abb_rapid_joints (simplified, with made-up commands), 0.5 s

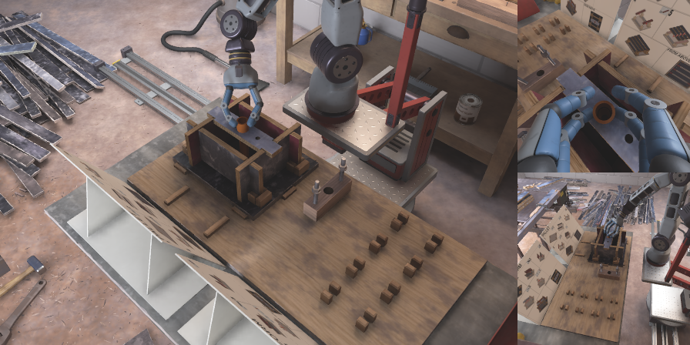R joints 26 -3 141 65 47 -31, 676 -3 1067, 48 50 -72, 72 -70 0, 24, tips 18 -20 147, 18 20 147, -18 21 147, -18 -21 147. Torso joints 399. Camera 1382 783 1984, -48 -49 -73, -70 71 -2
MoveAbsJ [25.5,-2.6,141.5,65.0,46.7,-30.8], v10, fine, tool0;
g_MoveTo 23.5;
Set_thumb [18.3,-20.0,146.7];
Set_index [18.4,19.5,146.6];
Set_middle [-18.4,21.2,146.7];
Set_ring [-18.4,-21.1,146.6];
Set_torso [399.3];

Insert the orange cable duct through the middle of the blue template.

MoveAbsJ [25.4,-2.5,141.5,65.0,46.6,-30.7], v10, fine, tool0;
g_MoveTo 45.3;
Set_thumb [18.3,-31.7,146.8];
Set_index [18.4,31.4,146.6];
Set_middle [-18.4,16.6,142.5];
Set_ring [-18.4,-17.5,143.0];
